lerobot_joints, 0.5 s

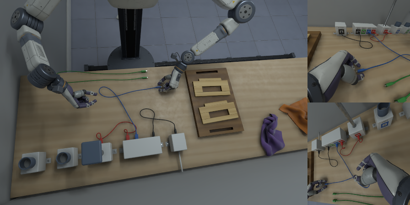R joints 33 51 -28 95 84 -73 69, 552 -228 139, -20 85 -49, 74 -20 -64, 8, tips 15 30 125, 15 63 125, 6 44 74, -10 41 66, -22 39 60. L joints 65 58 -110 113 -11 -20 139, 476 119 15, 0 -68 -73, -100 0 0, 12, tips 14 -28 124, 15 -66 125, 6 -44 74, -10 -40 66, -22 -39 60. Torso joints 707. Base. Camera 826 -81 907, -27 16 -95, 14 98 13
{"right_j1.pos": 33.2, "right_j2.pos": 50.7, "right_j3.pos": -28.0, "right_j4.pos": 95.2, "right_j5.pos": 83.5, "right_j6.pos": -73.4, "right_j7.pos": 68.8, "right_grip.pos": 9, "right_thumb_x.pos": 15.0, "right_thumb_y.pos": 30.2, "right_thumb_z.pos": 124.8, "right_index_x.pos": 15.4, "right_index_y.pos": 63.2, "right_index_z.pos": 125.2, "right_middle_x.pos": 6.4, "right_middle_y.pos": 44.0, "right_middle_z.pos": 73.9, "right_ring_x.pos": -10.0, "right_ring_y.pos": 40.6, "right_ring_z.pos": 65.7, "right_little_x.pos": -21.7, "right_little_y.pos": 39.2, "right_little_z.pos": 59.6, "left_j1.pos": 65.2, "left_j2.pos": 57.9, "left_j3.pos": -109.8, "left_j4.pos": 112.6, "left_j5.pos": -10.6, "left_j6.pos": -20.5, "left_j7.pos": 139.3, "left_grip.pos": 13, "left_thumb_x.pos": 14.5, "left_thumb_y.pos": -27.7, "left_thumb_z.pos": 124.0, "left_index_x.pos": 14.9, "left_index_y.pos": -66.3, "left_index_z.pos": 125.4, "left_middle_x.pos": 6.2, "left_middle_y.pos": -43.8, "left_middle_z.pos": 73.9, "left_ring_x.pos": -9.7, "left_ring_y.pos": -40.4, "left_ring_z.pos": 65.8, "left_little_x.pos": -21.5, "left_little_y.pos": -38.9, "left_little_z.pos": 59.5, "t1.pos": 707.1, "forward.pos": 0.0, "left.pos": 0.0, "turn_left.pos": 0.0}

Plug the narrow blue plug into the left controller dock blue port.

{"right_j1.pos": 33.2, "right_j2.pos": 50.7, "right_j3.pos": -28.0, "right_j4.pos": 95.2, "right_j5.pos": 83.5, "right_j6.pos": -73.4, "right_j7.pos": 68.8, "right_grip.pos": 9, "right_thumb_x.pos": 15.0, "right_thumb_y.pos": 30.3, "right_thumb_z.pos": 124.8, "right_index_x.pos": 15.5, "right_index_y.pos": 63.5, "right_index_z.pos": 125.2, "right_middle_x.pos": 6.3, "right_middle_y.pos": 44.1, "right_middle_z.pos": 73.3, "right_ring_x.pos": -10.2, "right_ring_y.pos": 40.7, "right_ring_z.pos": 65.5, "right_little_x.pos": -21.2, "right_little_y.pos": 39.3, "right_little_z.pos": 59.1, "left_j1.pos": 65.2, "left_j2.pos": 57.9, "left_j3.pos": -109.9, "left_j4.pos": 112.7, "left_j5.pos": -10.6, "left_j6.pos": -20.5, "left_j7.pos": 139.3, "left_grip.pos": 4, "left_thumb_x.pos": 15.0, "left_thumb_y.pos": -33.3, "left_thumb_z.pos": 124.0, "left_index_x.pos": 15.7, "left_index_y.pos": -58.0, "left_index_z.pos": 125.5, "left_middle_x.pos": 6.2, "left_middle_y.pos": -44.1, "left_middle_z.pos": 73.4, "left_ring_x.pos": -9.8, "left_ring_y.pos": -40.6, "left_ring_z.pos": 65.2, "left_little_x.pos": -21.0, "left_little_y.pos": -39.1, "left_little_z.pos": 59.0, "t1.pos": 707.1, "forward.pos": 0.0, "left.pos": 0.0, "turn_left.pos": 0.0}
